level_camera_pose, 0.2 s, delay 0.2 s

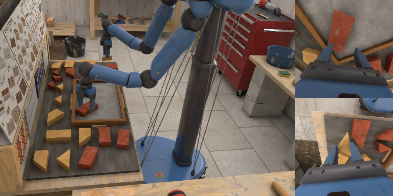R -212 864 1865, 0 100 1, 44 1 -90, 38. L -241 883 1236, 0 100 0, 90 0 -43, 66. Base. Camera 971, 5 54 84, 100 -10 0
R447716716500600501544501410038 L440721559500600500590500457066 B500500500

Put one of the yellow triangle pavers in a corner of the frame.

R454715688500600500582500443021 L442721542500600500598500481066
